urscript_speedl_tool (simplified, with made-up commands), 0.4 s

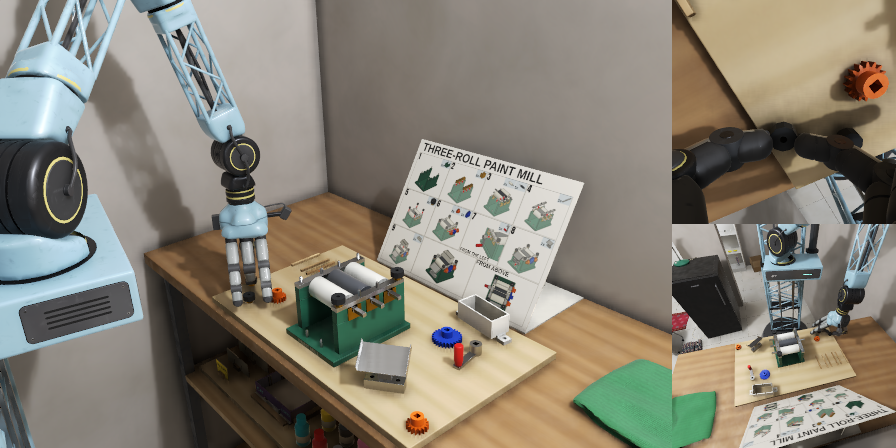R -225 683 1277, 2 100 -8, 16 -8 -98, 18, tips 0 -22 158, 30 108 170, 0 19 160, -30 108 170. Base. Camera 720, -2 41 91, 100 6 0

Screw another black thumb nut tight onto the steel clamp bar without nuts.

speedl(in_tool([0.029, 0.027, -0.098, 0.00, 0.06, -0.79]), a=5)
rq_move(250)
set_thumb([0.000, 0.000, 0.000])
set_index([0.000, -0.006, 0.002])
set_middle([0.000, 0.000, 0.000])
set_ring([0.000, -0.017, 0.008])
set_base([0.000, 0.000, 0.000])
